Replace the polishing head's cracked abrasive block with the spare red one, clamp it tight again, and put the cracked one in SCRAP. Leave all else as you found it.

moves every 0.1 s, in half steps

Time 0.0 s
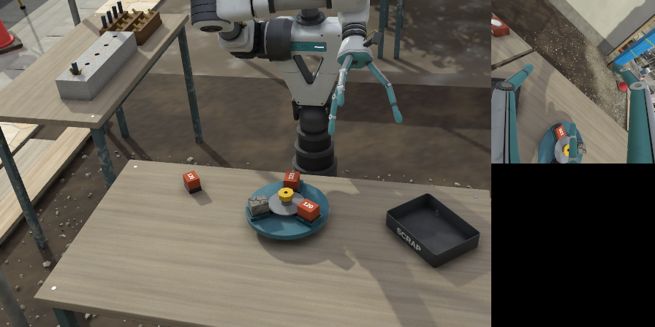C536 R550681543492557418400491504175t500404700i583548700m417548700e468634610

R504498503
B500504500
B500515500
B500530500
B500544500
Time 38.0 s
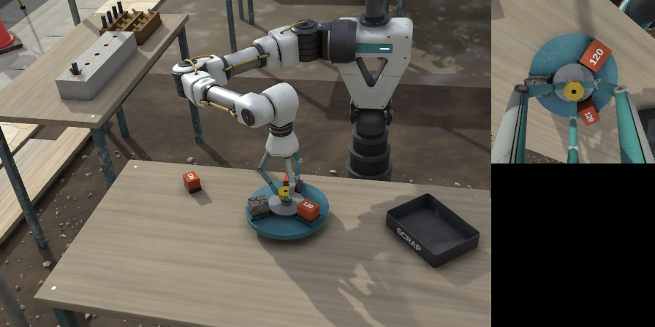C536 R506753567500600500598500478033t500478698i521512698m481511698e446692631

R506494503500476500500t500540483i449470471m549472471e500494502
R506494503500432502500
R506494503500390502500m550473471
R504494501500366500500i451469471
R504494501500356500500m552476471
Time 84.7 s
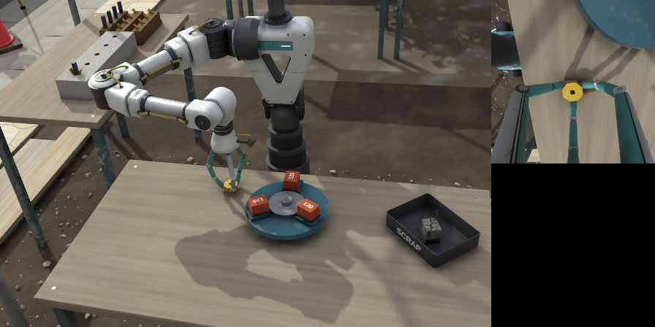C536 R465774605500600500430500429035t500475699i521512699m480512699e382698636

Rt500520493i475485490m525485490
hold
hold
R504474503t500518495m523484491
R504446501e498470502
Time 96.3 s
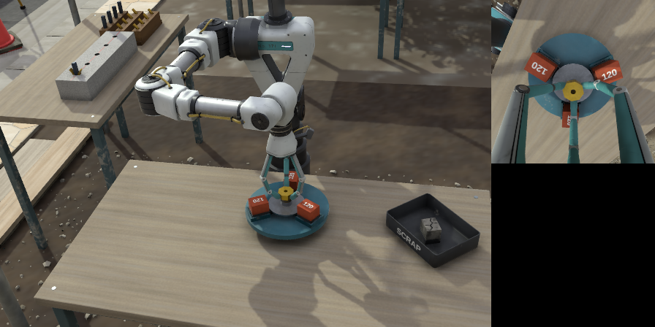C536 R507753567501600499474499403032t500477698i519513699m482512699e424687603

R504496501502642498500i450466469m549466470
R504496499500642498500
R504496499500642498500
R502496498500642498500
R502496498500642498500t500544481i451465469m549466469
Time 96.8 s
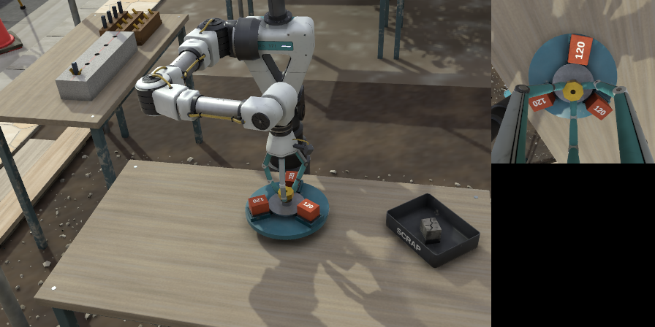C536 R507753567501600499405500467032t500477698i519513699m482512699e425687603

R502496498500644498500
R502496498500644498500
R502496498500644498500
R502496498500642498500
R502496498500642498500
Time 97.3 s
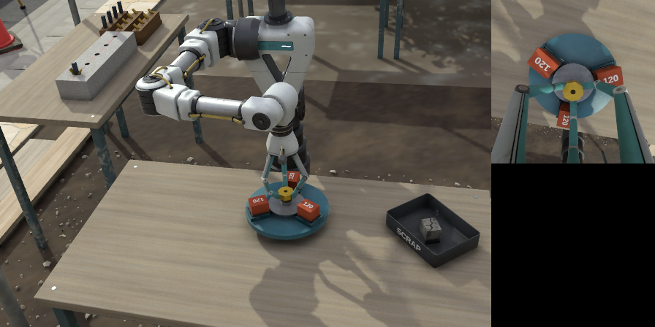C536 R507753567501600499421501561032t500477698i519513699m482512699e425687603

R502496498500642498500
R500496498500642498500i452464469e494494503
R500496498500642498500
R500496498500644498500
R500496498500644498500
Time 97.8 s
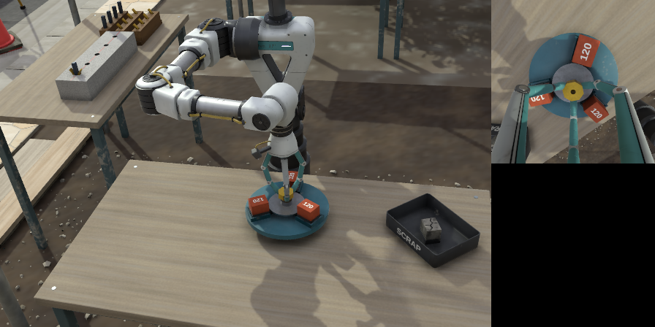C536 R507753567501600499506500600032t500477698i519513699m482512699e425686603

R500496498500644498500
R500496500500642500500m548465470
R500496500500642500500
R500496500500642500500
R500496500500642498500
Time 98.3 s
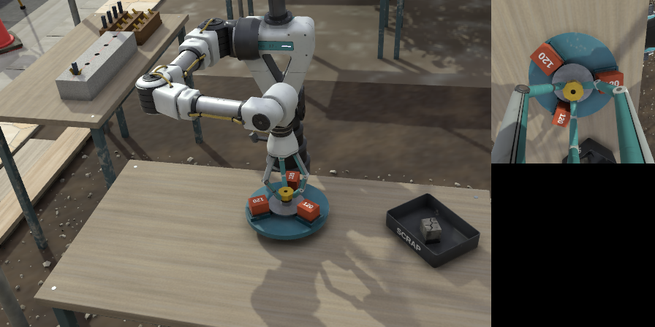C536 R507754567501600499586500550032t500477698i520513699m482512699e425686603

R500496500500634498500t500532488i464474481m535474481
R500496502500606500500t500510497i489492496m511492496
R500496502500572500500t500499500i500501500m499500500
Rt500499500i501501500m499500500
R502498502500516500500t500498500i501501500m498500500
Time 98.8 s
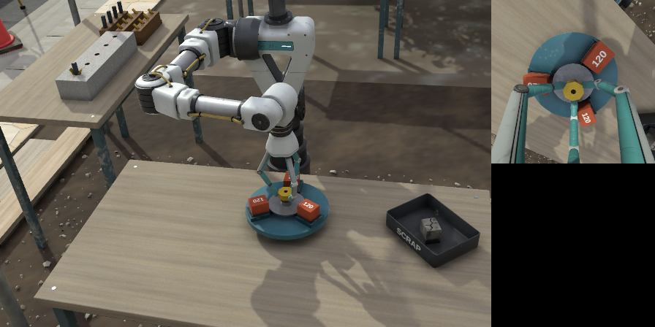C536 R507753567501600499599499485037t500475699i522514699m481514699e424686603

Rt500498500m498500500
Rt500494500i505502500m493502500
Ri505502500m492503500
Rt500496501m494502500
hold
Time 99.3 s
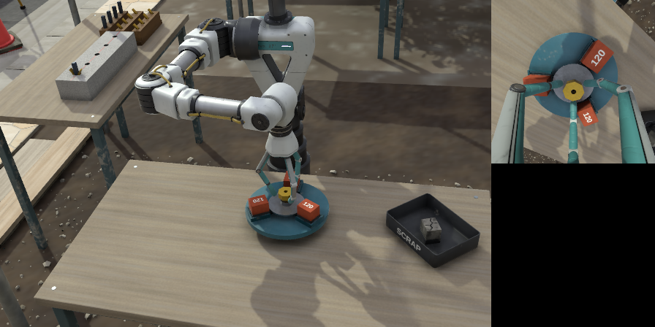C536 R507753567501600499598499482050t500469699i527516700m472517699e424686603

R502498502500468500500m500499500
R502498502500426502500
R502498502498388502500
R502498500498368502500t500499500
R504498501498362502500
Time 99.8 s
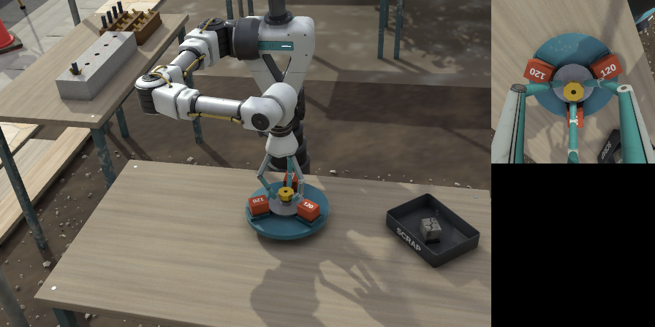C536 R507753567501600499595499531051t500469700i528516700m472516699e424686603

R502498500498360502500
R502498502498358502500
R502498502498358502500
R502498502498358502500
R502498500498358502500
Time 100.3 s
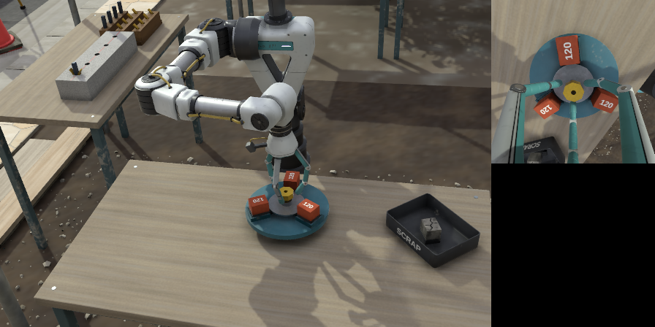C536 R507753567502600499528501596051t500468700i528516700m472516699e424687603

R502498500497358504500
R502498502497358504500
R504498503498358502500
R504496503500358502500
R504498503500358502500
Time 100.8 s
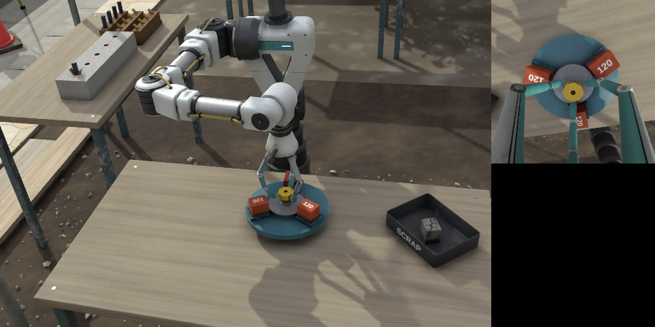C536 R507753567501600499435502576051t500468700i528516700m472516699e424687603

R502498500498358502500
R502498500498358502500
R502498500498358502500
R502498502498358502500
R504498503498358502500
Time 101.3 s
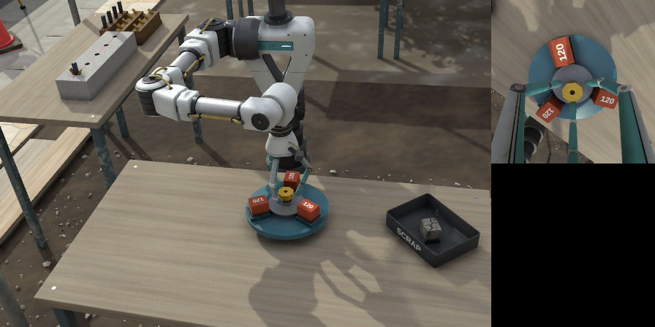C536 R507753567501600499400501499051t500468700i528516700m472516699e425688603

R502498502500358502500
R502498502500358502500
R502498500500358502500
R504498501498358502500
R502498500498358502500
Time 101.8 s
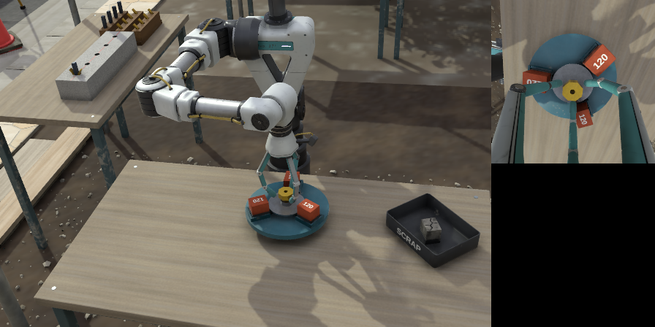C536 R507753567501600499454500411051t500468700i528516700m472516699e425688603

R502498502498358502500
R502498502498358502500
R502498502500358502500t500501500i499499500m501500500
R504498503500382502500t500507500i494496500m506497500
R504498501500416502500t500512500i490494500m510494500
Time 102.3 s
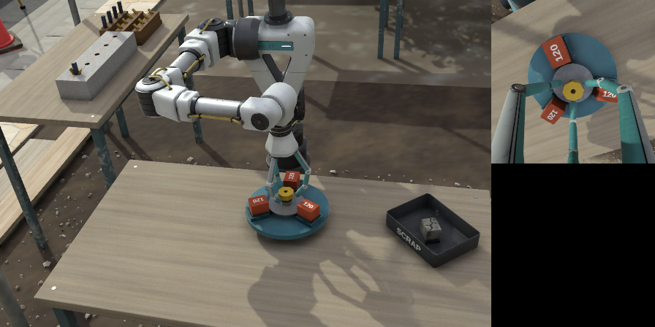C536 R507753567501600499546499411048t500470700i526515700m474515699e424688603

R504498501500452502500t500508499i490494498m510494498
Rt500521493i473484490m527484490
Rt500537484i456473476m544475477
Rt500544480i449469469m551471470
hold
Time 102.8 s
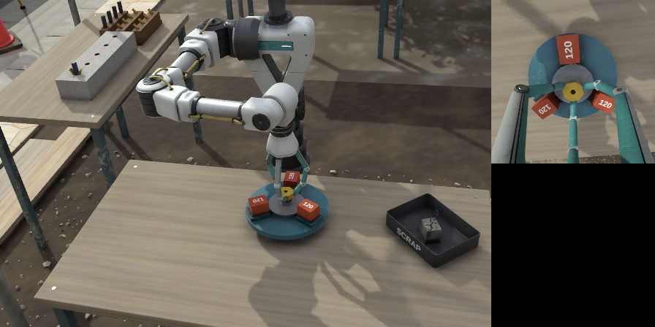C536 R507754567501600499564499423032t500478698i518513699m481512698e425688602

Rt500541481i451467470
R502496500500512500500t500541482
R502496500500552498500i452467470
R502496500500594498500
R502496500500624498500e498494502
R502496500500636500500m547469471
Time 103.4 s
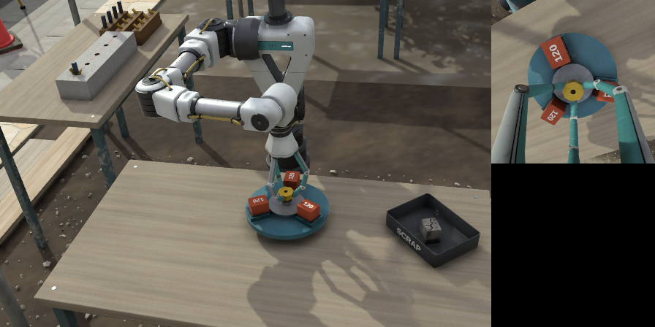C536 R507754567501600499529499404032t500477698i519512699m482512698e424688603

R502496500500640500500
R504496501502642498500
R504496501502642498500
R504496501500642498500
R504496501500642498500
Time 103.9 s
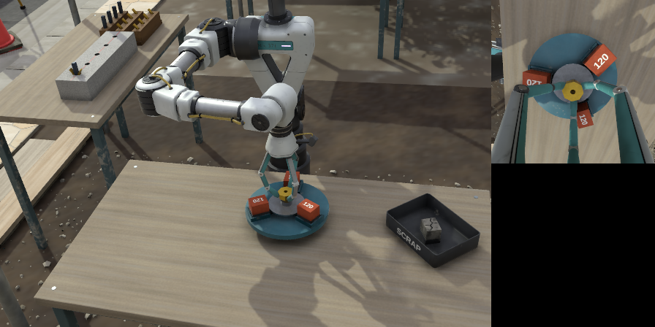C536 R507754567501600499438500422032t500477698i519512698m482512698e425688603

R504496501500642498500
R502496500500642498500i452467470m548469471
R502496498500642498500
R504496499500642498500
R502496498500642498500
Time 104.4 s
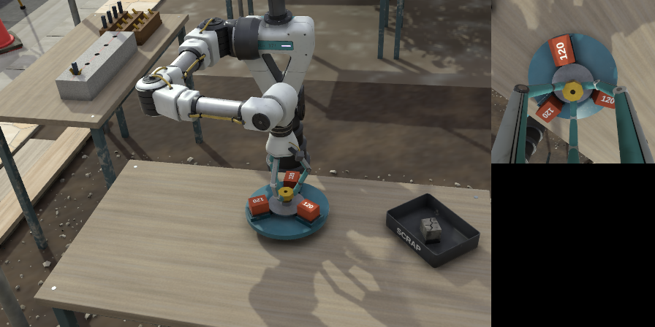C536 R507754567500600499400501508032t500477698i519512698m482512698e425688603

R502496498500644498500
R502496498500644498500t500541482i453466470m547468471
R502496498500644498500e496494501
R502496498500642498500
R502496498500642498500
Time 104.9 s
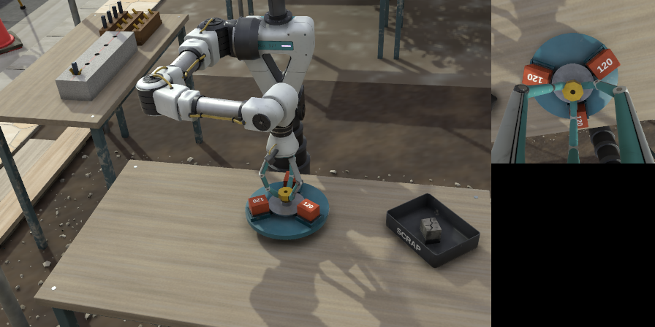C536 R507754567500600499451501587032t500477698i519512698m482512698e425687603

R500496498500642498500
R500496498500642498500
R500496498500642498500
R500496498500644498500
R500496498500644500500
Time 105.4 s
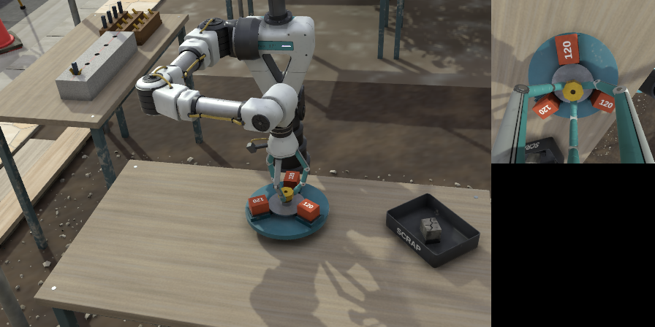C536 R507754567501600500545500589032t500477698i519512698m482512698e425687603

R500496500500644500500
R500496500500642500500i452465470m546467471
R500496500500642500500
R500496500500632500500t500528490i467476484m532477485
R500496500500602500500t500507499i492494498m508494498
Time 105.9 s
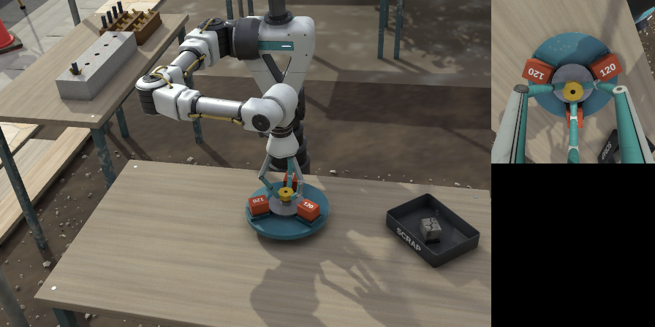C536 R507754567501600499599499512032t500477698i520512698m482512698e425687603

R500496500500566500500t500499500i500501500m500501500
R500496502500534500500t500499500i501501500m499501500
Rt500499499i501501499m498500499
Rt500498500m498500500
Rt500495500i504503500m494501500
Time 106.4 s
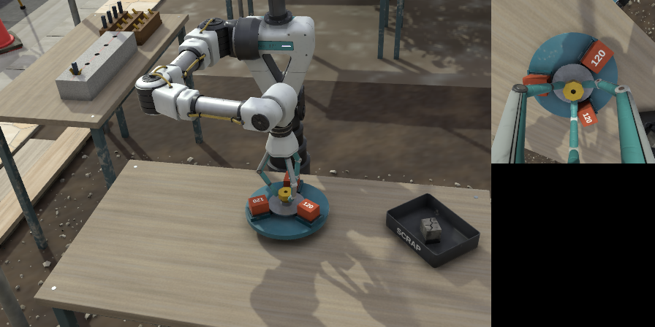C536 R507754567501600499599499483039t500474698i523514699m479514698e424687603

Rt500494501i505503501m493502501
Rt500496501i504502501
R502498500500470500500
R502498500498426502500
R502498500498388502500
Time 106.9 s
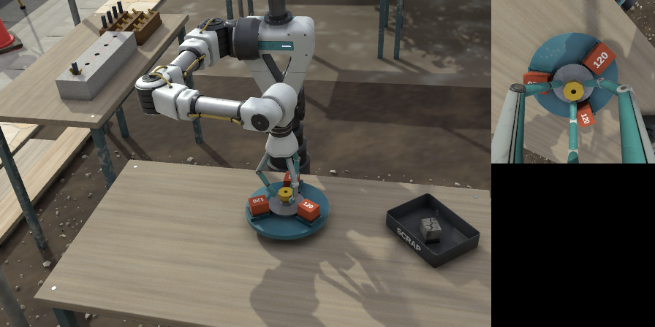C536 R507754567501600499600499496050t500469699i527516699m472516699e424687603

R502498502498368502500
R504498503498362502500
R502500502498360502500
R502498502498358502500
R502498502498358502500
